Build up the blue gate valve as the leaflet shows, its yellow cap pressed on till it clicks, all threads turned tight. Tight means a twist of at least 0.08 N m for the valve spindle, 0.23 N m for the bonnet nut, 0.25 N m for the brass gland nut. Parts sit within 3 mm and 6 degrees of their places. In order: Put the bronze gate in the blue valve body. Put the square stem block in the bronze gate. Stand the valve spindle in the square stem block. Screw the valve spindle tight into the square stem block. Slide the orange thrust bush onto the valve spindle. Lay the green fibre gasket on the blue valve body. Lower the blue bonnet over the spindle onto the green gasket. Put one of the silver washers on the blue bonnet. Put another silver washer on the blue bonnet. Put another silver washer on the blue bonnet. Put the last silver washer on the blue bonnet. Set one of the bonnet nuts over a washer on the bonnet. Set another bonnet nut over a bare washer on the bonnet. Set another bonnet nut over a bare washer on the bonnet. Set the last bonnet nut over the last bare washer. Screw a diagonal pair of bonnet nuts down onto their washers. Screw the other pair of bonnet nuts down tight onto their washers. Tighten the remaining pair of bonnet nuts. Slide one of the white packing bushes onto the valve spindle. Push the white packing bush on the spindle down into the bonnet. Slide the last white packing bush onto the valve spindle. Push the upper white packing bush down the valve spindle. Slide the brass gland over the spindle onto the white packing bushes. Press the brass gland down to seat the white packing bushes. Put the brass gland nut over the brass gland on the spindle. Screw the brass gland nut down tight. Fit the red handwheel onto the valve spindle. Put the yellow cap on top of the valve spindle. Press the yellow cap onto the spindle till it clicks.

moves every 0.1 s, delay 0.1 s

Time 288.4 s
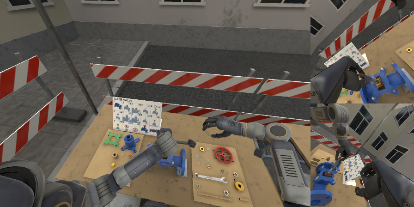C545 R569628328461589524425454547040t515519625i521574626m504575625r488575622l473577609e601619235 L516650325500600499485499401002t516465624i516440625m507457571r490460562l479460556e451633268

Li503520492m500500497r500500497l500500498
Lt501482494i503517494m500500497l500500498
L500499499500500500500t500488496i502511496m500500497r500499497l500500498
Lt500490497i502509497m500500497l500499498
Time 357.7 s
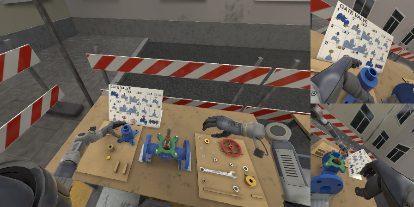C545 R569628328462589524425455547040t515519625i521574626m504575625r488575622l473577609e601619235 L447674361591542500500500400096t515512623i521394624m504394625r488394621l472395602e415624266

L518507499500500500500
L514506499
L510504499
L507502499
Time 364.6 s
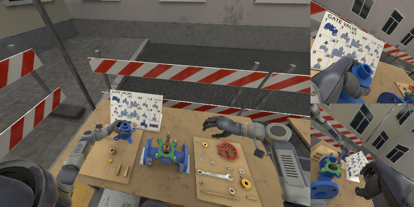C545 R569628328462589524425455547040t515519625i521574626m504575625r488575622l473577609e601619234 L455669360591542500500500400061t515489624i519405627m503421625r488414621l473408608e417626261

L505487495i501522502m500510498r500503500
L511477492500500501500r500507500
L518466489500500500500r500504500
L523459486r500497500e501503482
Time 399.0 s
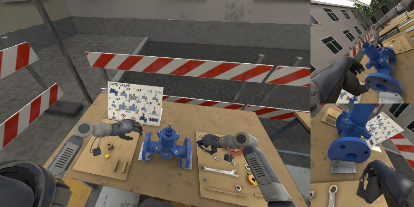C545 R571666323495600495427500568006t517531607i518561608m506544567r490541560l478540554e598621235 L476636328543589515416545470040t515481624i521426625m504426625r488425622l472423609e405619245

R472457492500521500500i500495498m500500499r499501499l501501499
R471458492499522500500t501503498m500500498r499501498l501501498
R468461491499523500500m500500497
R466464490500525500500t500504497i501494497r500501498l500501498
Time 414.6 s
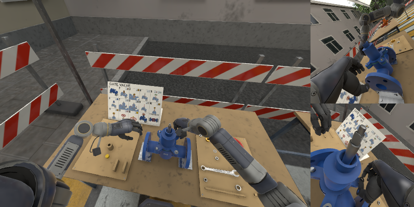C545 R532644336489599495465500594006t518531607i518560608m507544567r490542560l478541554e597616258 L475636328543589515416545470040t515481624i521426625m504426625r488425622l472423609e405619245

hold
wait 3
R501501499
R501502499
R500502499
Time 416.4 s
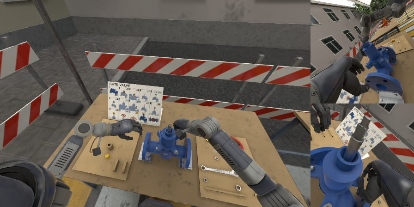C545 R532646336489599495466501594006t518531607i518560608m506544567r490542560l478541554e597617257 L475636328543589515416545470040t515481624i521426625m504426625r488425622l472423609e405619245

R500503499t500500499i500499500
R500503499t500498500i500502500
Rt500497500i500503500
Rt500495501i500506500m500500501r500500501
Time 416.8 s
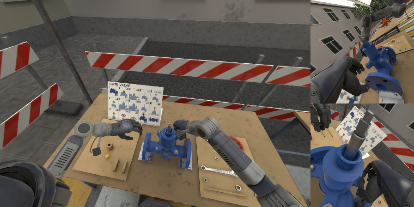C545 R532647336489599495466501594007t517530606i518561608m507544567r490542560l478541554e596617256 L475636328543589515416545470040t515481624i521426625m504426625r488425622l472423609e405619245

Rt500496500i499506500m500500504r500500502l500500502
R500493499t500498500m500500505r500500503l500500503
R500487499m500500505r500500503l500500502
R500485499m500500504l500500502
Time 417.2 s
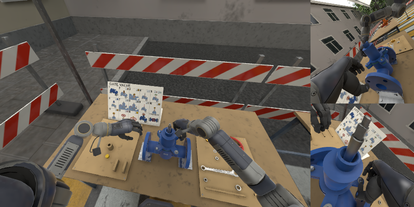C545 R532645336489599495466500594015t518526607i517568608m506544571r490542562l478541556e597617257 L475636328543589515416545470040t515481624i521426625m504426625r488425622l472423609e405619245

R500487499r500500502
R500491499
R500495499l500499501
Rr500499501
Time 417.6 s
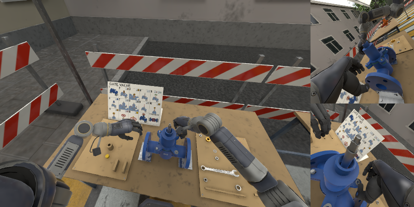C545 R532641336489599495466501594015t518526607i517568608m506544574r490542564l478541558e597615259 L475636328543589515416545470040t515481624i521426625m504426625r488425622l472423609e405619245

hold
R501500499r500499501l501500501
Rl501499501
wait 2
R510501498500506499500t500499500i500501500
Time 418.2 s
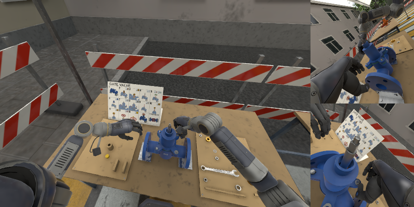C545 R532641336489599495466501594015t518526607i517568608m506544574r490540566l479539560e598615259 L475636328543589515416545470040t515481624i521426625m504426625r488425622l472423609e405619245

R522504497501512499500e503505485
R534508495501517499500
R542511494500522498500
R546515494500525497500
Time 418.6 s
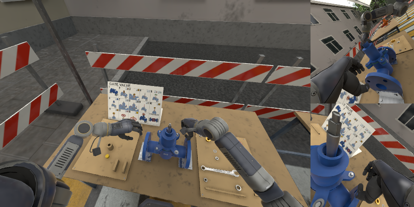C545 R544643335490599498486500599016t518525607i517569608m506544574r490540566l479539560e598618252 L475636328543589515416546470040t515481624i521426625m504426625r488425622l472423609e405619245

R547519495500525497500e491512472
R546522495500524497500e490510475
R545524495499524497500e488510479
R543527495499523497500e486510483
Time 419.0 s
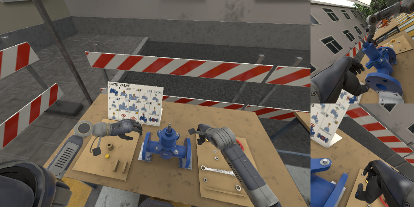C545 R564652333494600501524500597016t518525607i517569608m506544574r490540566l479539560e594624239 L475636328543589515416545470040t515481624i521426625m504426625r488425622l472423609e405619245

R541530495499522497500e486509486
R539533496499521498500e486508490
R537535496499520498500e488506494
R535535496499519498500e490505498
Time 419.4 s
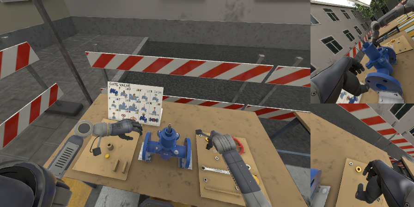C545 R583667332497600501555501583016t518525607i517569608m506544574r490540566l479539560e588628233 L475636328543589515416545470040t515481624i521426625m504426625r488425622l472423609e405619245

R532533496499517498500e493503501
R526528497500514498500e497501503
R519521498500510498500
R511512498500506499500
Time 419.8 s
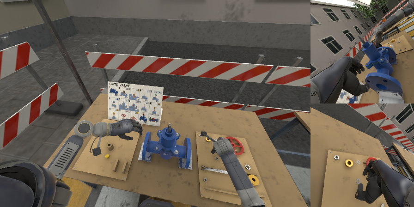C545 R596681330500600500574500568016t518525607i517569608m506544574r490540566l479539560e585629233 L475636328543589515416545470040t515481624i521426625m504426625r488425622l472423609e405619245

R505504499500503500500
R502501499
hold
hold
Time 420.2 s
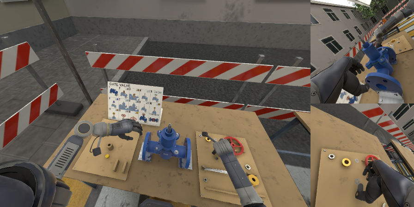C545 R598683330500600500576500564016t518525607i517569608m506544574r490540566l479539560e585629234 L475636328543589515416545470040t515481624i521426625m504426625r488425622l472423609e405619245

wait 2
R499508499
R500516499
R500516499
R500511499
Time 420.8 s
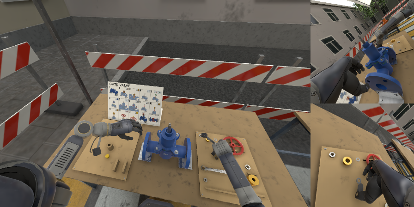C545 R598687330500600500576500565016t518525607i517569608m506544574r490540566l479539560e584630234 L475636328543589515416545470040t515481624i521426625m504426625r488425622l472423609e405619245

R500507499
R500505500
hold
R500501499
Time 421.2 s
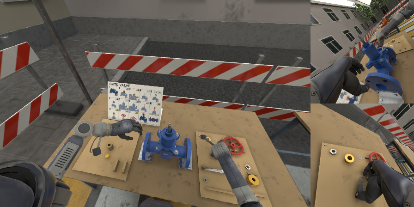C545 R598691330500600500576500565016t518525607i517568607m506544574r490540566l479539560e583630234 L475636328543589515416545470040t515481624i521426625m504426625r488425622l472423609e405619245

hold
Rt499499499i499501500
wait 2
Ri499502501
Rt500500501
Rt501504501i500497502
Ri500496501
Rt501505500
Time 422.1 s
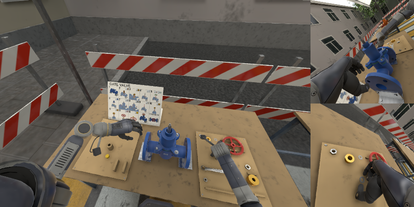C545 R598691330500600500576500565016t517525606i517568607m506544574r490540566l479539560e583630234 L476636328543589515416545470040t515481624i521426625m504426625r488425622l472423609e405619245

Ri500495500
Ri501495500
Rt500502500
Rt500502500i501496501
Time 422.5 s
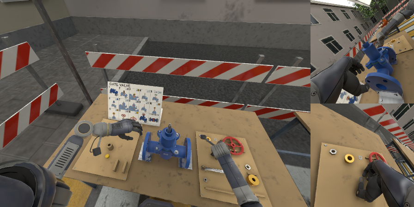C545 R598691330500600500576500565008t518530606i518563607m507544574r490540566l479539560e583630234 L475636328543589515416545470040t515481624i521426625m504426625r488425622l472423609e405619245

Rt500503500i500496501
Rt500503500i500495500
Rt500501499i500499499
Rt501504497i501497497m500500497r500500498l500501498
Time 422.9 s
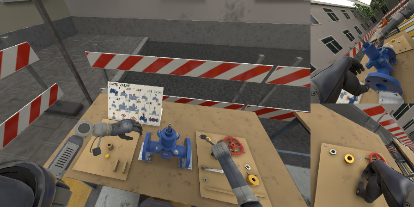C545 R598690330500600500576500565006t517531607i518560608m507544574r490540566l479539560e583630234 L476636328543589515416545470040t515481624i521426625m504426625r488425622l472423609e405619245

Rt501505497i501495497r500500497l501500497
Ri501495498m500500497l501500497
Rt500505498i501494498m500500497r500500497l501501497
Rm500500497r500500497l501500497
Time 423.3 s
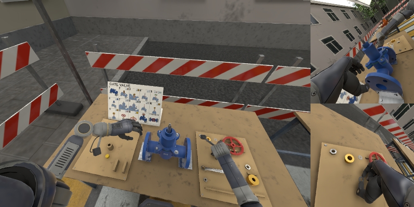C545 R598691330500600500576500565005t518532606i518561607m507544571r490540563l479539557e583630234 L476636328543589515416545470040t515481624i521426625m504426625r488425622l472423609e405619245

R499498499
R499496499m500500497r500500497l500500498
R500492499
R501489499t500505497m500500497r499501497l500501498
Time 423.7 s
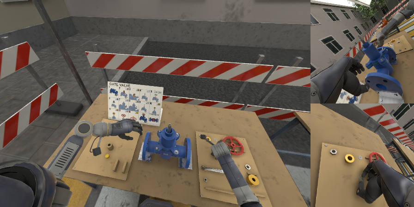C545 R598690330500600500576500565005t518532607i518560608m507544568r491540560l479539554e583630234 L475636328543589515416545470040t515481624i521426625m504426625r488425622l472423609e405619245

R501486499
R500483499m500500497l500501499e506498501
R500483499
R500486499m500501498r500501499l500501499
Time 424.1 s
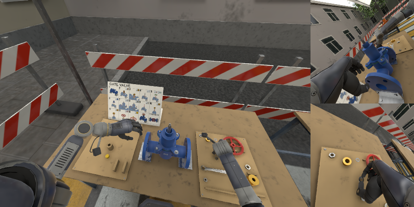C545 R598684330500600500576500565005t518532607i518561608m507544565r490541557l479540552e584629234 L475636328543589515416545470040t515481624i521426625m504426625r488425622l472423609e405619245

R500492499
hold
Rr500502499
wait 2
R500497500 L500498499
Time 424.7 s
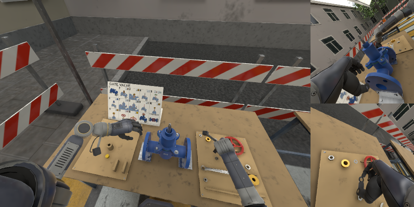C545 R598680330500600500576500565006t518532607i518561608m507545563r490543556l478541551e585629233 L475636328543589515416545470040t515481624i521426625m504426625r488425622l472423609e405619245

R500491500e501491501 L500491499e500491501
R500483499e500482501 L500483499e500482501
R500477499e500478501 L500477499e500478501
R500474499e501479501 L500474499e499478502
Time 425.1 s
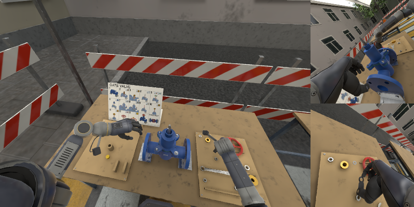C545 R598680330500600500576500565006t518532607i518561608m507545563r490543556l478541551e585629234 L475636328543589515416545470040t515481624i521426625m504426625r488425622l472423609e405619245

R500476499e501479501 L500476499e499479502
R500479499e501479501 L500479499e500480501
R500480499e501480501 L500480499e500480501
R500484499e500481501 L500484498e501481499
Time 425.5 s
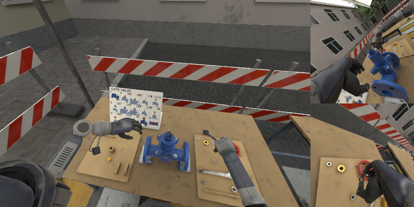C545 R598679330500600500576500565006t518532607i518561608m507545563r490543556l478541551e585629234 L475634328543589515416545470040t515481624i521426625m504426625r488425622l472423609e404619246

R500492499e499486501 L500492498e502487498
Re500494501 L500498499e502495500
Le500500501
hold
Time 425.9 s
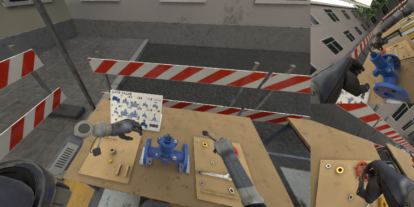C545 R598681330500600500576500565006t518532607i518561608m507545563r490543556l478541551e585629234 L475636328543589515416545470040t515481624i521426625m504426625r488425622l472423609e405619245

hold
R492495494499494499500
R483490489498487498500
R473485484498481497500e492503479
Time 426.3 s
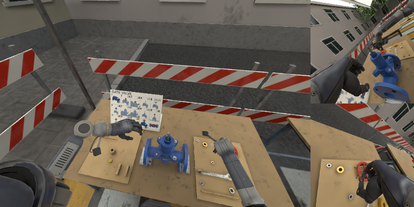C545 R597680329500600499574500567006t518532607i518561608m507545563r490543556l478541551e584629232 L475636328543589515416545470040t515481624i521426625m504426625r488425622l472423609e405619245

R467482480498475496500e498499476
R464480478497472496500e510494477
R462479477497471496500e523487481
R461480477498470495500
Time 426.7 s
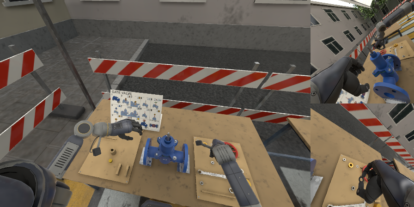C545 R583672322507600497546499589006t518532607i518561608m507545563r490543556l478541551e584629222 L476636328543589515416546470040t515481624i521426625m504426625r488425622l472423609e405619245

R461480476498470495500e540476494
R461480475498470495500e544471502
R461480475499470495500e537473506
R461479475500470496500e528478507
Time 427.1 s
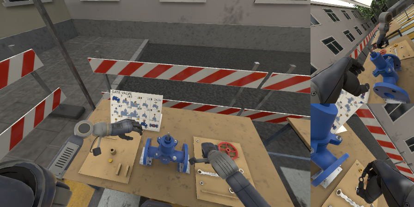C545 R566663312516599500502499600006t518532607i518561608m507545563r490543556l478541551e600619219 L476636328543589515416545470040t515481624i521426625m504426625r488425622l472423609e405619245

R461479476500470496500
R461480477501470495500
R459482479502470496500
R455486484502471497500
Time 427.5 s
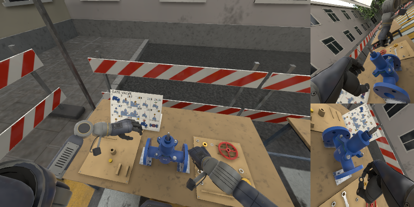C545 R549654302522597510457500590006t518532607i518561608m507545563r490543556l478541551e610610224 L476636328543589515416545470040t515481624i521426625m504426625r488425622l472423609e405619245

R452490490502472497500
R451496499502474498500
R450501507501477500500
R451506513500480501500e471518535
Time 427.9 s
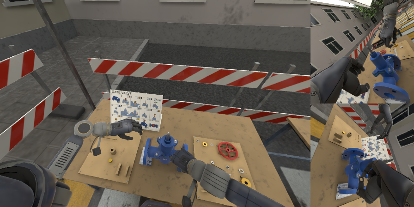C545 R528650298519596522423501563006t518532607i518561608m507545563r490543556l478541551e609611240 L475636328543589515416545470040t515481624i521426625m504426625r488425622l472423609e405619246

R454510518500482501500e468517531
R463516524500486501500
R472520528500490501500
R484520527500494501500i501493497
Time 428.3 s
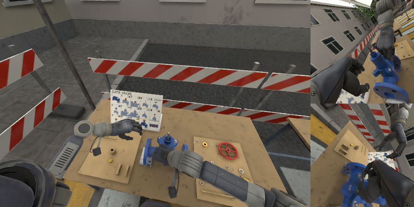C545 R508654306512596526408501540006t518532607i518561608m507545563r490543556l478541551e597617255 L476636328543589515416545470040t515481624i521426625m504426625r488425622l472423609e405619245

R494517523500497501500
R499511514
R501505506
hold
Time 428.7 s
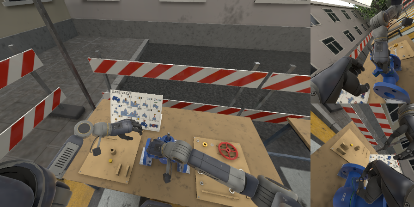C545 R503662316510596526406501534006t518532607i518560608m507545563r490543556l478541551e593617262 L476636328543589515416545470040t515481624i521426625m504426625r488425622l472423609e405619245

hold
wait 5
R501500499
hold
hold
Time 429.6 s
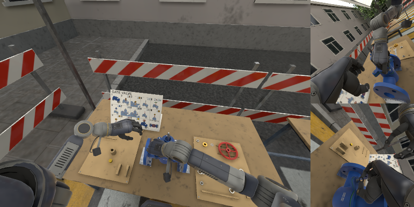C545 R503662317510596526406500534006t518532607i518560608m507545563r490543556l478541551e593617262 L476636328543589515416546470040t515481624i521426625m504426625r488425622l472423609e405619245

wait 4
R501501499
R502502498t499504498i501493496
R501503498
R501502499
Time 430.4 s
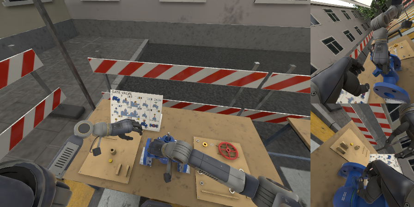C545 R503663316510596526406500534006t518532607i518560608m507545563r490543556l478541551e593617262 L476636328543589515416545470040t515481624i521426625m504426625r488425622l472423609e405619245

R501502499
R500502499
R500502499
hold
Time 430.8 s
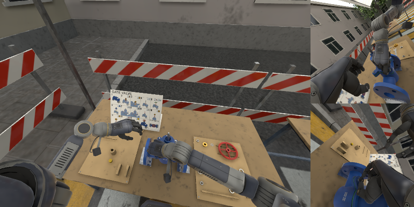C545 R503664316510596526406500534006t517531607i518560608m507545563r490543556l478541551e593617262 L476636328543589515416546470040t515481624i521426625m504426625r488425622l472423609e405619245

R501500499
R501500499
hold
hold
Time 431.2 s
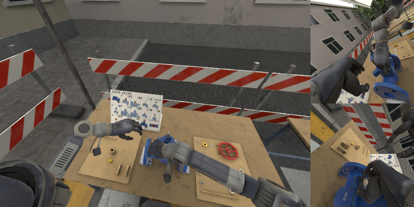C545 R504665316510596526406500534006t517531607i518560608m507545563r490543556l478541551e593617261 L476636328543589515416546470040t515481624i521426625m504426625r488425622l472423609e405619245

hold
R501501499t500503499i501497499
Rt500499500i500499500
R501501499t500498500i500502500
Rt500497500i499503500
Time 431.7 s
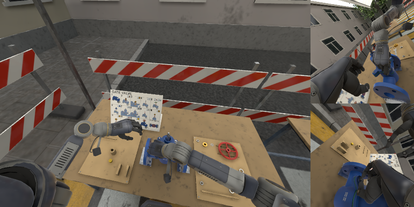C545 R504665316510596526406500534006t517531607i518560608m507545563r490543556l478541551e593617261 L476636328543589515416546470040t515481624i521426625m504426625r488425622l472423609e405619245

Rt500496500i499505500
R500498499t500496500i499506500m500499505r500499502l501498502
R500493499m500498507r500498506l500498505
R500488499t500499499m500499509r500498504l501498505
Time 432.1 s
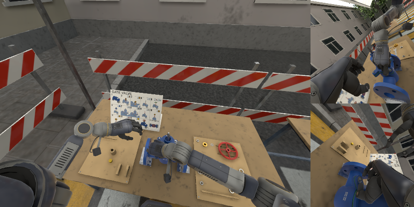C545 R504665316510596526406500534014t517526607i517566608m507544565r490542557l479540552e593617261 L476636328543589515416545470040t515481624i521426625m504426625r488425622l472423609e405619245

R500487499r500497504l500499503
R500488499m500501504r500498503l500500502
R500492499r500499503l500500502
R501496499r500500502
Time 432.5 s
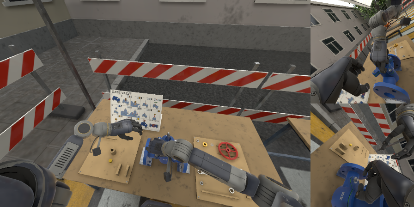C545 R503660316510596526406500534015t517526606i517568608m507544573r490539563l478539557e593616263 L476636328543589515416546470040t515481624i521426625m504426625r488425622l472423609e405619245

Rm500500501r500500502l501500502
hold
Rr500501501l500500502
Rr500501501l500500501
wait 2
R501494489t500499500i500501500
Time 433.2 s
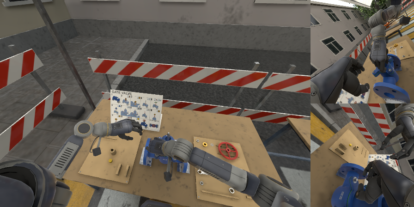C545 R504659316510596526406500534015t517526606i517568608m507544574r490540566l479539560e594616263 L476636328543589515416545470040t515481624i521426625m504426625r488425622l472423609e405619245

R505488478500501500500
R515484471500505500500i500501500
R525482467501509500500
R536485471501514499500
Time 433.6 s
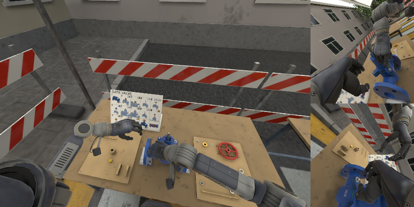C545 R507655308511596526407500537016t517525606i517568608m507544574r490540566l479539560e597617257 L476636328543589515416546470040t515481624i521426625m504426625r488425622l472423609e405619245

R545489478500517499500
R551493485499519500500
R553496492498520501500
R553500502496519502500
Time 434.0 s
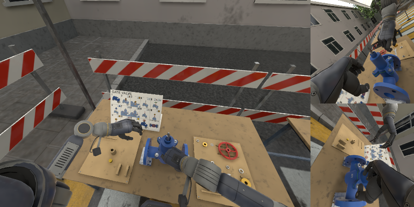C545 R525649299516596524419499559016t517525606i517569608m507544574r490540566l479539560e607614239 L476636328543589515416546470040t515481624i521426625m504426625r488425622l472423609e405619245

R551504511496519503500
R548508521495518504500
R545511528495516505500
R542512532496515506500
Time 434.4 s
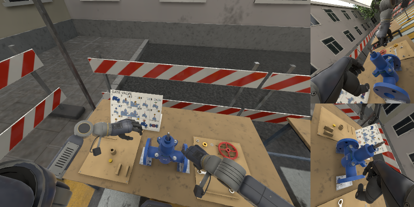C545 R547651303517598513439500579016t517525606i517569608m507544574r490540566l479539560e614606226 L475636328543589515416546470040t515481624i521426625m504426625r488425622l472423609e405619246

R541513534496515507500
R541513533497514507500
R541513533497514507500
R541513533498515507500
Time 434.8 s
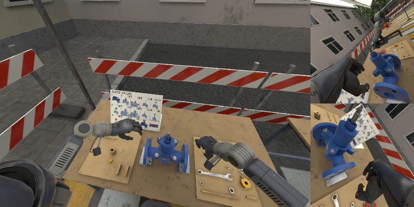C545 R566657318508600503459501591016t517525606i517569608m507544574r490540566l479539560e616604227 L475636328543589515416545470040t515481624i521426625m504426625r488425622l472423609e405619245

R541513532498515507500
R541513532498515507500
R541513532499515508500
R541513531500515508500e498499521
